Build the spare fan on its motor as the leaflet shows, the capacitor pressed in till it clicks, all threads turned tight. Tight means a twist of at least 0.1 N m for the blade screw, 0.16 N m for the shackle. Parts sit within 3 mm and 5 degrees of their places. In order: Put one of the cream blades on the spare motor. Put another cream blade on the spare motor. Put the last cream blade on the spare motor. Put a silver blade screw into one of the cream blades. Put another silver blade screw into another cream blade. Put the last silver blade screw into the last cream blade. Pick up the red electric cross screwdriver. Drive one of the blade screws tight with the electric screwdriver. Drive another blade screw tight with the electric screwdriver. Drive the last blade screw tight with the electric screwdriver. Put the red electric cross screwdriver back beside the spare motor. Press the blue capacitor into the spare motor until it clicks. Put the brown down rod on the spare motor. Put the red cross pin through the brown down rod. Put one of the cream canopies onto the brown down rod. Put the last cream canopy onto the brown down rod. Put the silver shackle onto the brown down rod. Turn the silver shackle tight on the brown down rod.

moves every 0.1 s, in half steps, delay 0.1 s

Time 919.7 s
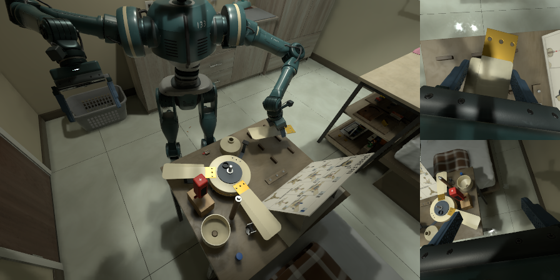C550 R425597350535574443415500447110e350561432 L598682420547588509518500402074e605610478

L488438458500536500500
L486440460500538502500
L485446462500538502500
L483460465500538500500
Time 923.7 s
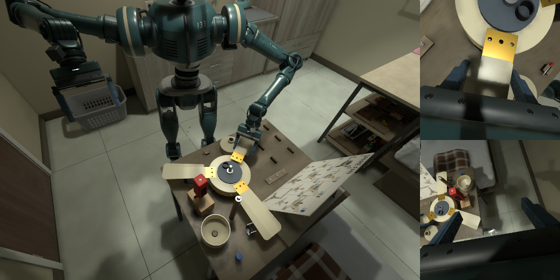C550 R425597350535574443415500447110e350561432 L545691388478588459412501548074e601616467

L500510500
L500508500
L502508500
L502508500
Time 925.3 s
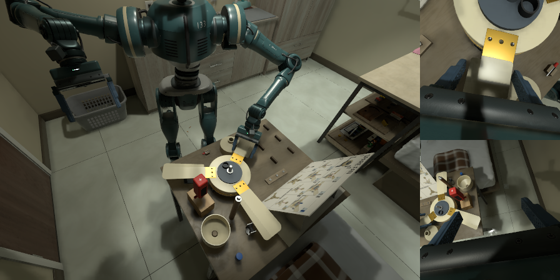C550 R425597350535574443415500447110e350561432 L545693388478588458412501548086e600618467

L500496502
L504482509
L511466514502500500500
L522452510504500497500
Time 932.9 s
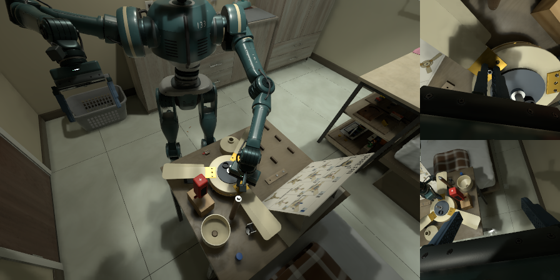C550 R425597350535574443415500447110e350561432 L538691344500600500412500548009e556616414

hold
L502500500500500500510
L502500500500500500508
hold
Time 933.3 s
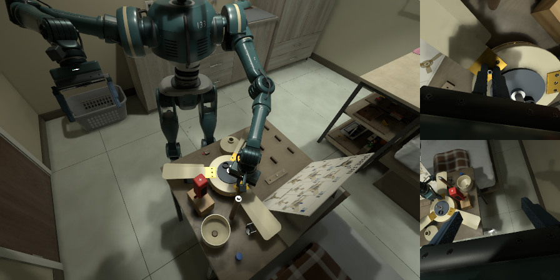C550 R425597350535574443415500447110e350561432 L538691344500600500412500548017e556616414

hold
hold
L500488500
L500472502
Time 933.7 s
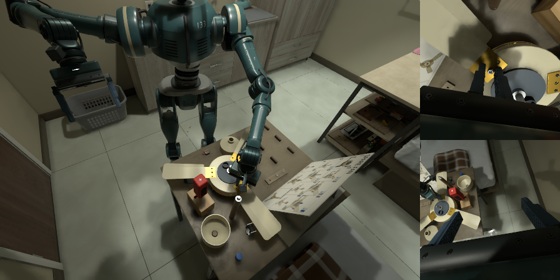C550 R425597350535574443415500447110e350561432 L538691344500600500412500548017e556616414

L511464506500496500503
L525462512500490500500
L545478522500480500500
L565498531500470500500
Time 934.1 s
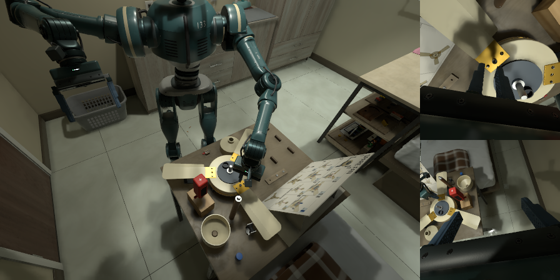C550 R425597350535574443415500447110e350561432 L542683346500600499410500543020e562613416

L578512536500466500500
L582516537500464500500
L582518537500464500500
L584520537500464500500
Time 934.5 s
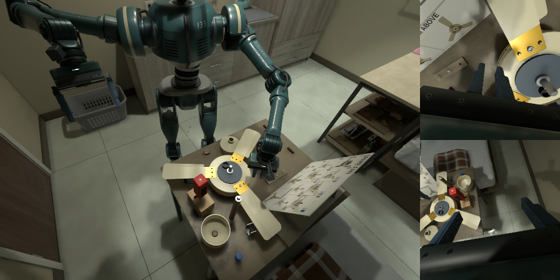C550 R425597350535574443415500447110e350561432 L559686353500600499402500519020e575614424

L584524537500464500500
L585528539500464500500
L580532538500464500500
L578538534500466500500
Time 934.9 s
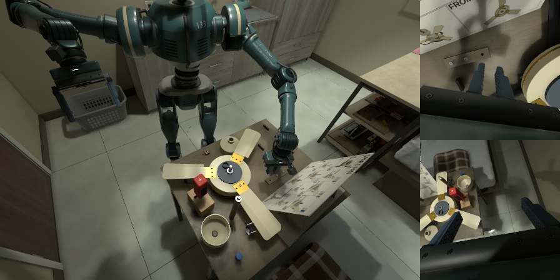C550 R425597350535574443415500447110e350561432 L577691362500600499400500491020e584616433

L564534529502472500500
L546524520500480500500
L525514512500490500500
L509506504
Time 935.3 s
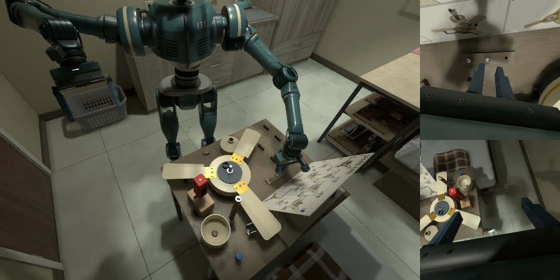C550 R425597350535574443415500447110e350561432 L589698367500600500404500473020e587617438

hold
hold
L500510500
L500522500
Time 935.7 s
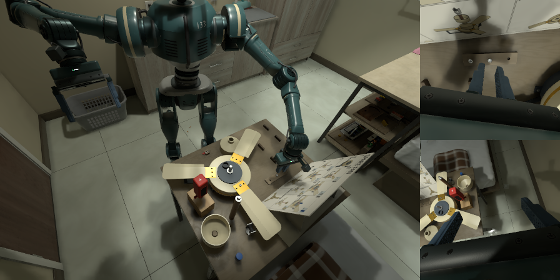C550 R425597350535574443415500447110e350561432 L590698367500600500404500473020e587618438

L500536502
L500542502
L500542500
L500536498
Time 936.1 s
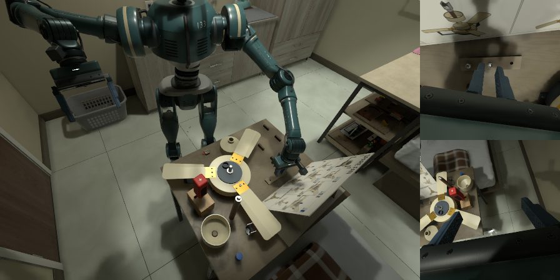C550 R425597350535574443415500447110e350561432 L590707368500600500404500473020e583621436

L498524500
L500514500
L500506500
hold
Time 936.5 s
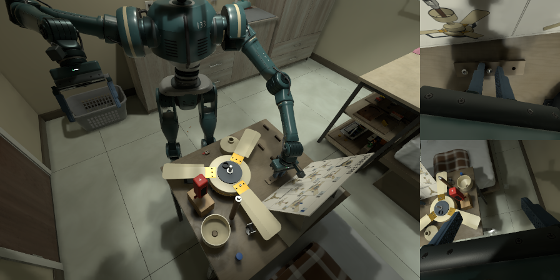C550 R425597350535574443415500447110e350561432 L589711368500600500404500473020e581623435

L500500500500498500479
hold
hold
hold
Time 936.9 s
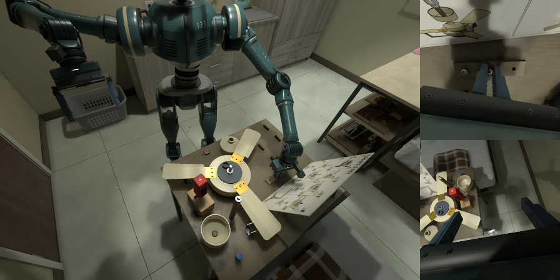C550 R425597350535574443415500447110e350561432 L589711368500600500404500472010e581623435

hold
hold
L500488500
L500472502
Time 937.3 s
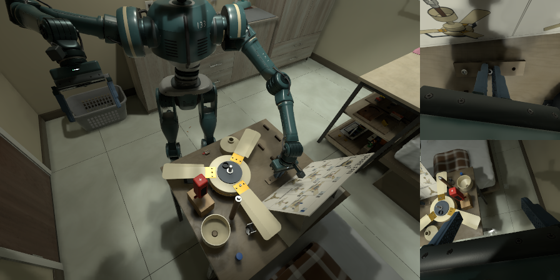C550 R425597350535574443415500447110e350561432 L589710368500600500404500472009e581623435

L493454505
L479442510
L460432516
L443428523
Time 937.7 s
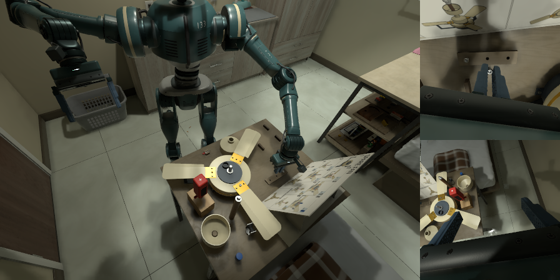C550 R425597350535574443415500447110e350561432 L587700369501600500404501472009e587619439

L434428527
L430430529
L426434526
L423440523
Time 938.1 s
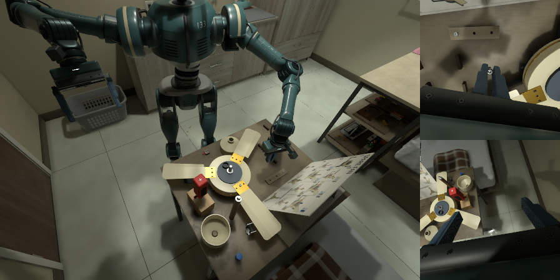C550 R425597350535574443415500447110e350561432 L570682375501600499404500472009e594613445

L413456514
L405474506
L398490497
L397498491
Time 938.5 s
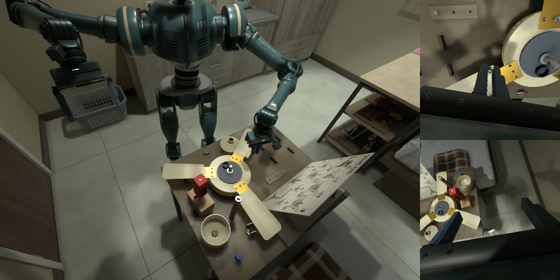C550 R425597350535574443415500447110e350561432 L550676377500600500404500472009e591614440

L394500489
L395500491
L395502491
L396504489
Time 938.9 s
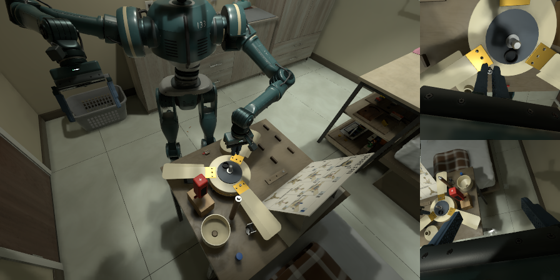C550 R425597350535574443415500447110e350561432 L527676375500600500404500472009e579618430

L407508481
L421516472
L445532457
L469542445
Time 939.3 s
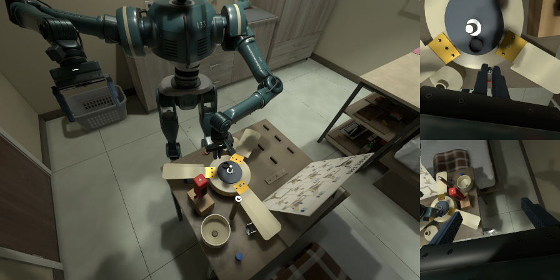C550 R425597350535574443415500447110e350561432 L511679370500600501404500472009e568620422

L486538450
L493528463
L498514480
hold
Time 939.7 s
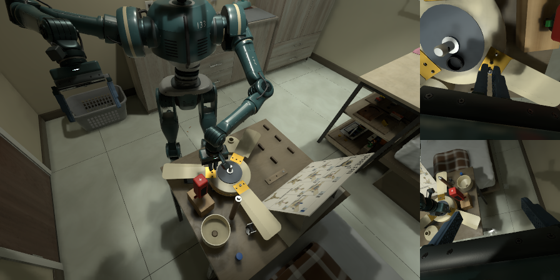C550 R425597350535574443415500447110e350561432 L508686361500600501404500472009e557621417

hold
L500500500
L500502500
hold
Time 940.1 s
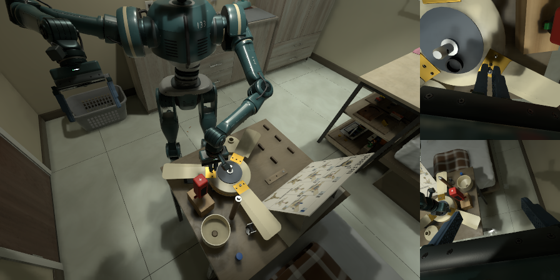C550 R425597350535574443415500447110e350561432 L508686361500600500404500472009e557621417

L500504498
L500508498
L500510498
L500510498
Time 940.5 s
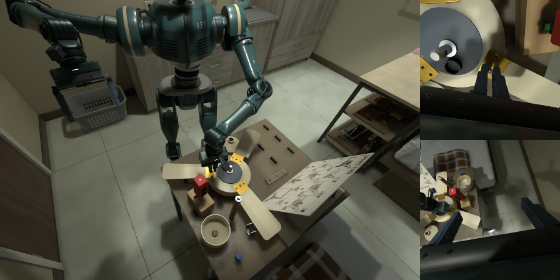C550 R425597350535574443415500447110e350561432 L508688360500600500404500472009e556622417

L500508498
L500508500
L500508500
L500508500
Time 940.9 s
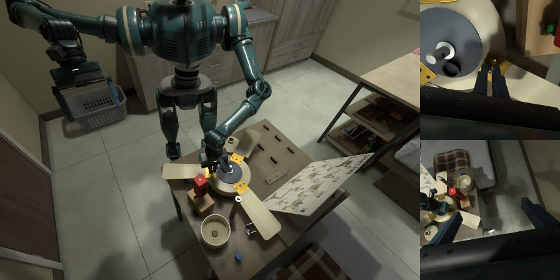C550 R425597350535574443415500447110e350561432 L508689360500600500404500472009e555622418

L500508500
L500508500
L500500500
hold
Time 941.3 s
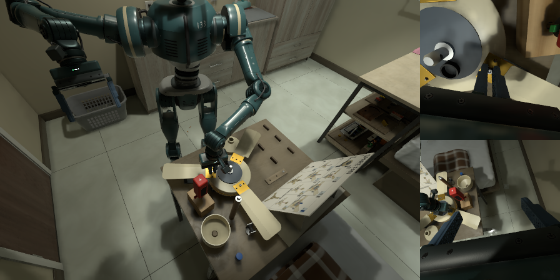C550 R425597350535574443415500447110e350561432 L508690360500600500404500472009e555623418

hold
hold
hold
hold
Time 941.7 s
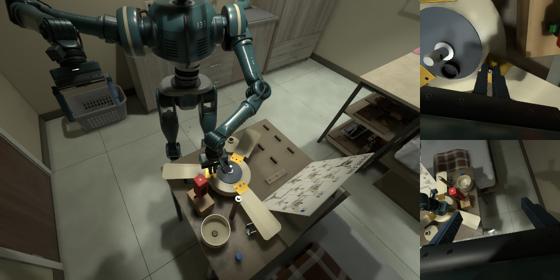C550 R425597350535574443415500447110e350561432 L508690360500600500404500472009e555623418

L500500500500500500510
L500500500500500500509
hold
hold
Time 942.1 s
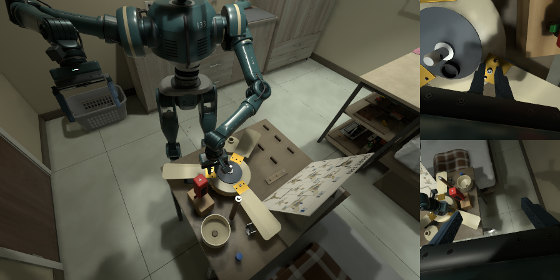C550 R425597350535574443415500447110e350561432 L508690360500600500404500472018e555623418

hold
L500486500
L500470502
L512460508
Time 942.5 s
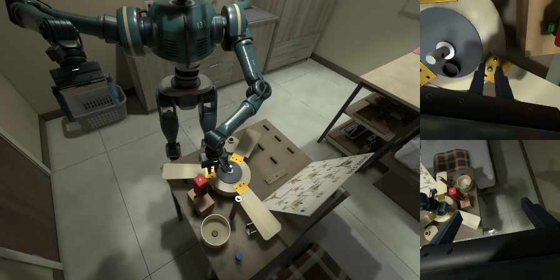C550 R425597350535574443415500447110e350561432 L508688360500600500404500472018e555622418

L530458519500498498500
L551468535500496500500
L572484549500494500500
L586496555500492500500
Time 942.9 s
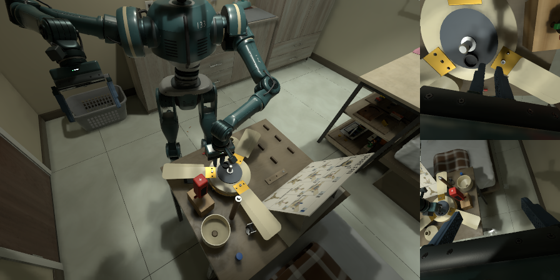C550 R425597350535574443415500447110e350561432 L516681366500600500405500470018e564620420

L590500554500492500500
L596502545502492500500
L600500534502490500500
L604500523502490500500
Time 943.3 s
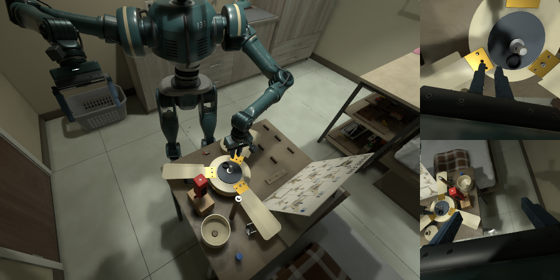C550 R425597350535574443415500447110e350561432 L539680377501600500407500463018e585618436

L605500519500492500500
L607500515500492500500
L606500513500492500500
L603510507500492500500
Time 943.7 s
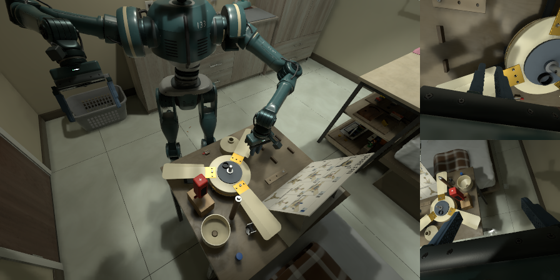C550 R425597350535574443415500447110e350561432 L559680380501600500409500458018e593615445

L599522498500492500500
L595536488500492500500
L592546479500492500500
L587552474500494500500
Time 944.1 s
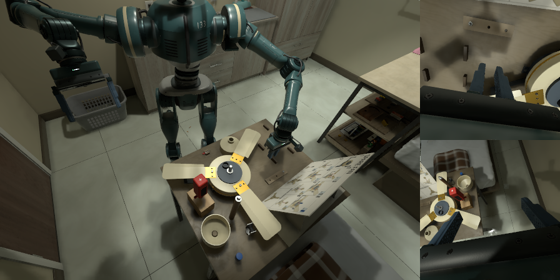C550 R425597350535574443415500447110e350561432 L581686379500600500412500453018e597613451

L582550472500494498500
L567542477500494498500
L548530483
L526516489
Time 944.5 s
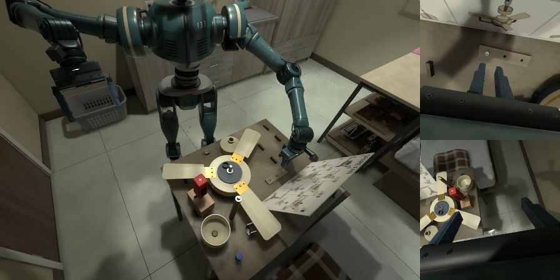C550 R425597350535574443415500447110e350561432 L597696374500600500414500449018e593616446

hold
L500500498
L500500500500498500500
hold
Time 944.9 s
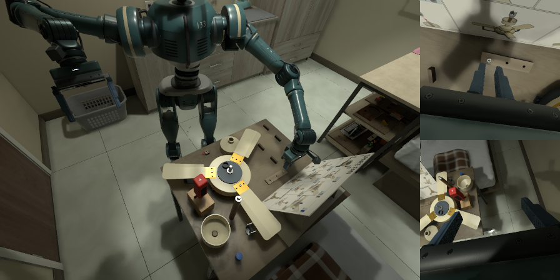C550 R425597350535574443415500447110e350561432 L599698373501600500414500449018e591617444

hold
L498508500
L500520500
L500534502
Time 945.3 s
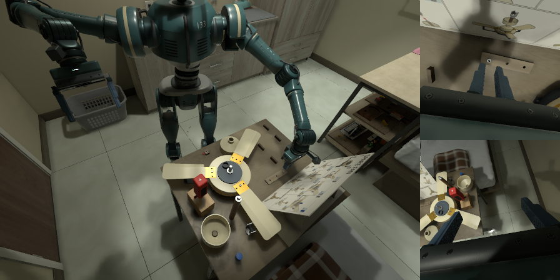C550 R425597350535574443415500447110e350561432 L599699373500600500414500448018e591617443

L500544502
L500544502
L500538500
L500526500
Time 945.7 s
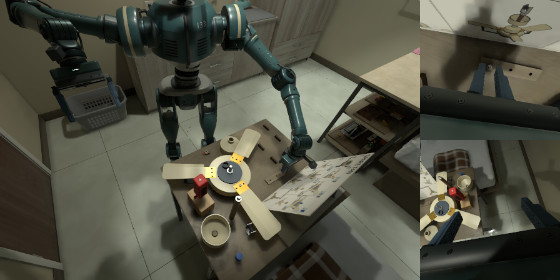C550 R425597350535574443415500447110e350561432 L599708374500600500414500448018e586622441

L500516500
L500508500
hold
hold
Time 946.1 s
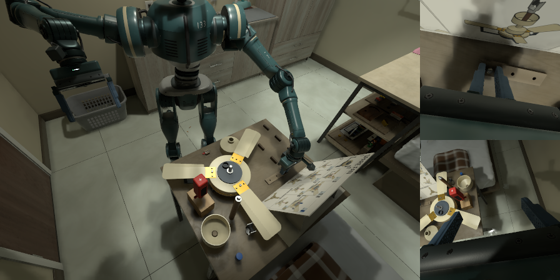C550 R425597350535574443415500447110e350561432 L599711374500600500414500448018e585623440

L500500500500500500481
hold
hold
hold
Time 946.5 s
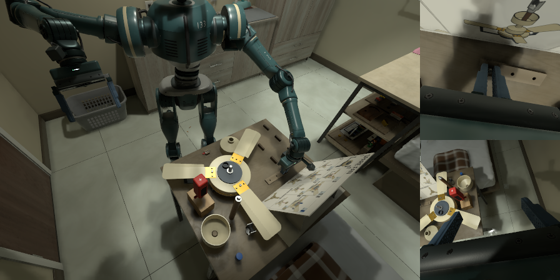C550 R425597350535574443415500447110e350561432 L599711374500600500414500448010e585623440

hold
hold
L500486500
L500468500
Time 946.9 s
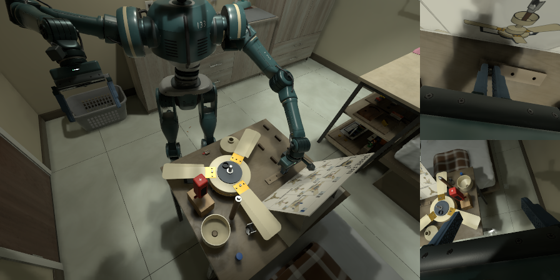C550 R425597350535574443415500447110e350561432 L599710374500600500414500448009e586622440

L492448501
L480432502
L464418503
L450412505
